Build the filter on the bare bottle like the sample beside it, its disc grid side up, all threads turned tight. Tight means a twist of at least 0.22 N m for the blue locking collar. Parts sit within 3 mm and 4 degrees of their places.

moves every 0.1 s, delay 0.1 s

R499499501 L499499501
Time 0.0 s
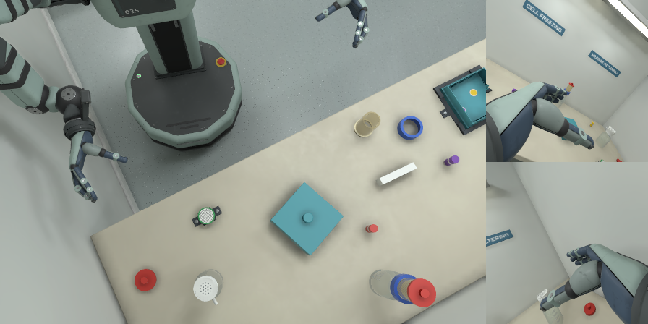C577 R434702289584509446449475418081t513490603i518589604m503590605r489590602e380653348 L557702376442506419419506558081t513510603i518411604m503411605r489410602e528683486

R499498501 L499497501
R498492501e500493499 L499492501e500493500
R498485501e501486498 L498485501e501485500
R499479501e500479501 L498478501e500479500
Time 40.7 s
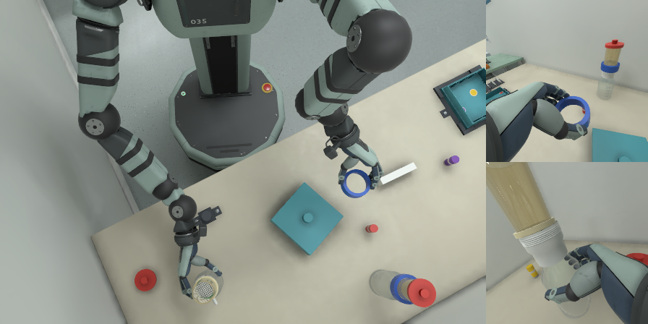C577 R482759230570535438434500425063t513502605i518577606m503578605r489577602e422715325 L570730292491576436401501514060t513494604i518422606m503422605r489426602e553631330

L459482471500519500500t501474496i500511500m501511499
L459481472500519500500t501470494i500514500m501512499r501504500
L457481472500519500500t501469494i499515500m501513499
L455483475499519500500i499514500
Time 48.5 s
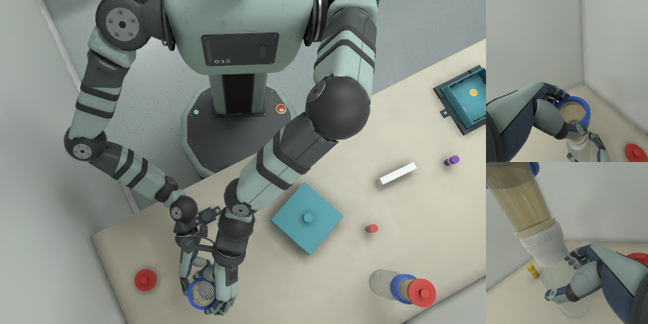C577 R483759229570535438434500425063t513501604i517577605m503578605r489577602e416715312 L486717231444579474459501591059t513494604i518423606m503423605r490427602e538634305

Lt500478497r500503500
Lt500479498i500509501m500509499
hold
Lt500480498i500508501
Lt500478497i499510500
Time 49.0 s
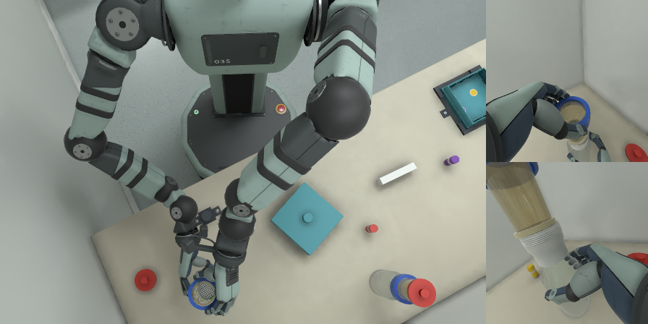C577 R483759229570535438434500425063t513501604i517577605m503578605r489577602e416715312 L486717231444579474459501591059t513495604i518423606m503423605r489427602e539634305

L501500501501500500500t501476497i499511500m501510499
L500500501501500499500
L500504501501500499500
L500510502t500477497i500510500
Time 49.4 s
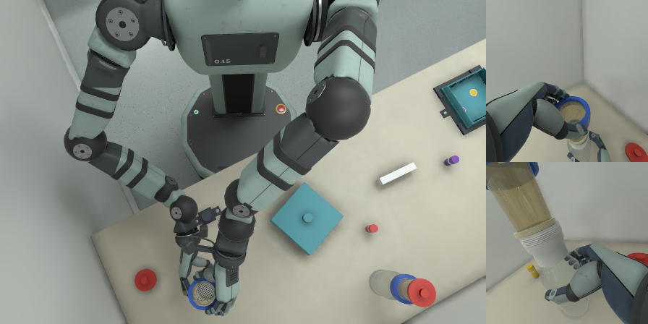C577 R483759229570535438434500425063t513501604i517577605m503578605r489577602e416715312 L486717231445579475458500591059t513494604i517423606m503423605r489427602e538634304

L501517502t500478497m500509499
L501521501
L501520501t500479498i500509501e505520489
L501516501t499480498i500508501e507519490
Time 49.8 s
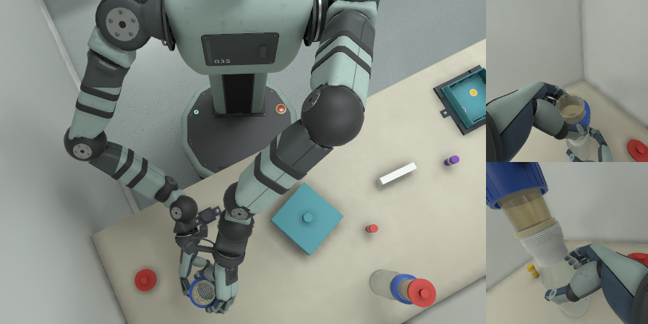C577 R483759229570535438434500425063t513501604i517577605m503578605r489577602e416715312 L485724231445580475459499591059t513494604i517423606m503423605r489427602e537639302

L502509501t499481498m501508499
L502503501t499480498
Lt500479498i500509501m500509500
Li500510501
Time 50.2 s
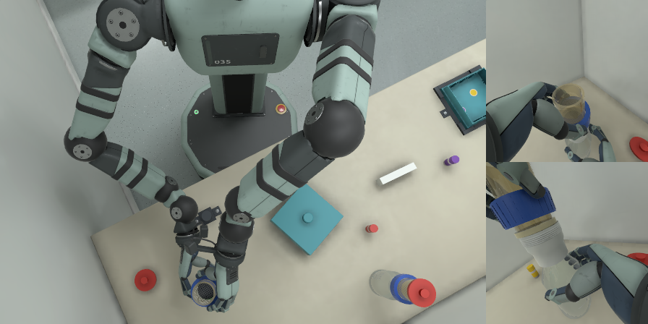C577 R483759229570535438433500425063t513501604i517577605m503578605r489577602e416715312 L486729231445580475459499591060t513494604i518423606m504422605r489427602e539643300

Lt500478497m500510499
L500501502t500476497i499511500r501504500
Rt500522499m501494500r500496501 L499503503499500501500t500475497i499512500
L499504503
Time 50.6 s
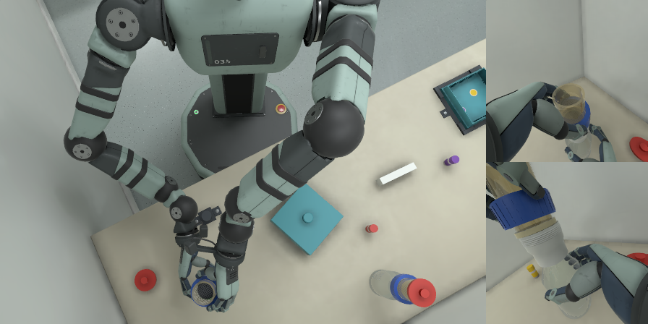C577 R483759229570535438434500425063t513501604i517577605m503578605r489577602e416715312 L486730231445580475459500591059t513494604i518423606m503423605r489427602e539644300

L500504502i500511500
L501504501
Ri500488501r500497500 L501505501t500477497i500510500
L501505501
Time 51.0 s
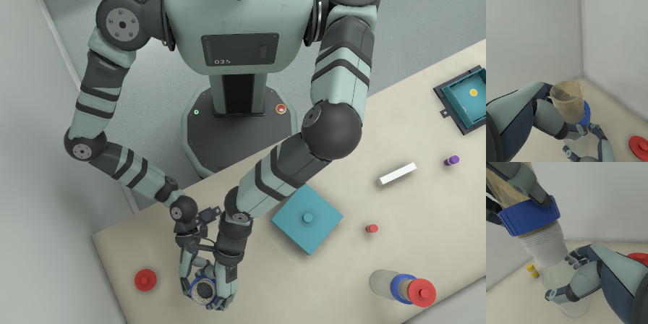C577 R483759229570535438434500425064t512501604i518577605m504578605r489577603e416715312 L485732231444579475459500591059t513495604i518423606m503423605r490427602e538645299

L500504501
Rt501525498i500486500m500493500 L500504501t500479498i500508501m501508500r500503500
Rt501527498r500496500 L501504502t500480498
Ri499485500 L501504502m500508499
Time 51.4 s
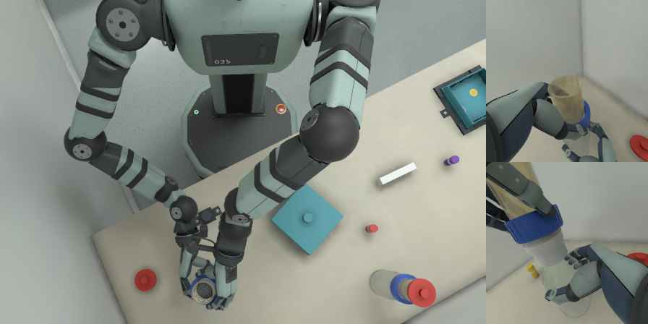C577 R483759229570535438433500425064t512502604i518577606m504578605r489578602e416715312 L485734231444579475459500591059t513495604i518423606m503423605r489427602e538647299

Ri499486500 Lt500478497i500510500m500510499
Rt501526498 L501499501t500476497i499511500
hold
L500499501
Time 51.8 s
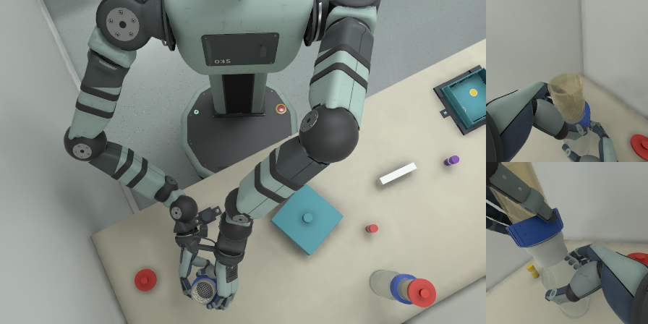C577 R483759230570535438434500425063t512502604i518577606m504578605r489578602e416715312 L485735231444579475459500591059t513494604i518423606m503423605r489427602e538648299

hold
hold
hold
R500499499499486500500 L501500500500518500500
R499499497499472500500 L502500499500537500500t500478497i500510500
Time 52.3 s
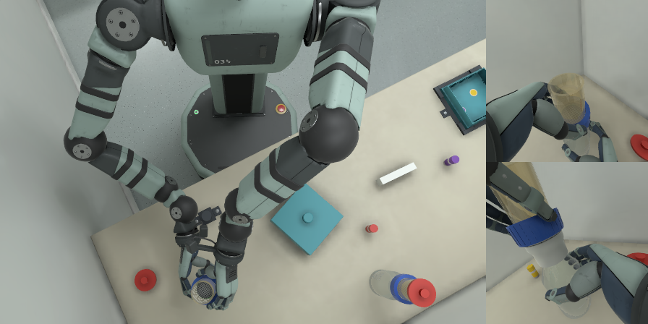C577 R483759230572534439435500424063t512502604i518578606m503578605r489578602e416715312 L485735231444579477462500592059t513494604i517423606m503422605r489426602e538648299

R499499496500464500500t501524498i500486500 L503500497499547500500
R500499496501462500500 L502499497499550501500t500480498i500509501m500509499
R500500497501467500500t501523499i500487501m500494500 L501499498499544500500t500481498i500508501
R500500498500475500500t501522499i500488500 L501499500499534500500t500482499e510543493
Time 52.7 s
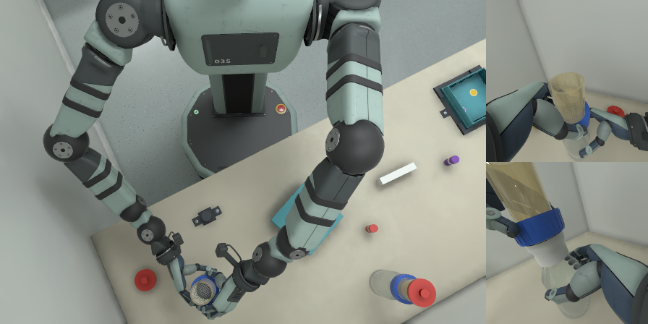C577 R483759229592535483482500402063t513502604i518577606m503578605r489577602e409706310 L485735231441579518529500596059t513494604i518422606m503423605r489427602e550653295

R500499500500479500500 L500499501500527500500t500481498
R501499500500482500500i499488500 L500499501500524500500t500480498i500509500e496551498
R501499500500488500500 L501499501499515500500t500478497i500510500
L503499502500505501500
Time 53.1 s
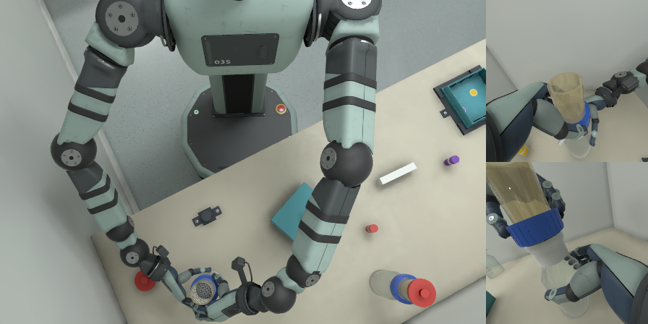C577 R483759229593535510511500401064t513501604i518577606m503578605r489577602e414704305 L485735230453579539564500577059t513495604i517423606m503423605r489427602e551672293

Li500510501
Rt500521499i499489500m500495500 Lt498480498
Lt498481499i500509501
Lt498481498
R502499501
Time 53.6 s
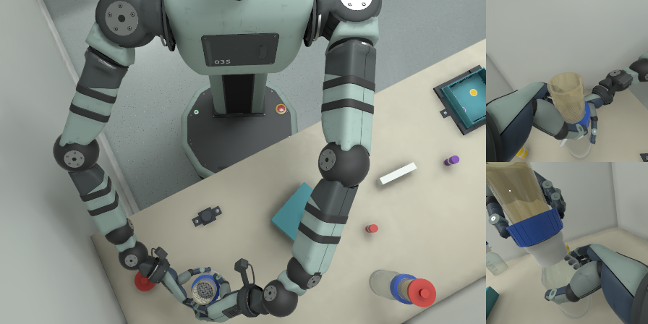C577 R483759229593535512513500401064t513501604i518577605m503578605r489577602e416704304 L485735231453579540565500576060t513495604i518423606m503423605r489427602e551675293

L501498503t499477497i500511500m501509499
Lt499476497i500512500m501510499
R502499501t500520500i500490501
Li500511500
Lt500477497
